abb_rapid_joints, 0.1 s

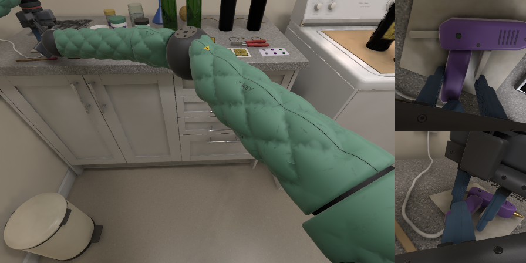R joints 93 -22 -101 46 27 -22 -130, 939 584 197, 68 69 -23, 71 -55 44, 0. L joints 92 45 -79 51 84 -103 17, 972 590 174, -7 -1 -100, 20 -98 -1, 45. Torso joints 505. Camera 143 4 503, 67 -4 -74, -5 -100 1
T_ROB_R: MoveAbsJ [92.7,-21.7,-101.2,46.2,27.4,-22.2,-130.3], vmax, fine, tool0;
T_ROB_R: g_MoveTo 0.0;
T_ROB_L: MoveAbsJ [91.6,44.6,-79.1,50.7,83.7,-103.2,17.3], vmax, fine, tool0;
T_ROB_L: g_MoveTo 44.8;
Set_torso [505.0];

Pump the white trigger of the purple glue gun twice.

T_ROB_R: MoveAbsJ [93.0,-21.6,-101.5,46.6,28.3,-22.5,-130.6], vmax, fine, tool0;
T_ROB_L: MoveAbsJ [91.6,44.7,-79.0,50.8,83.7,-103.2,17.4], vmax, fine, tool0;
T_ROB_L: g_MoveTo 42.4;
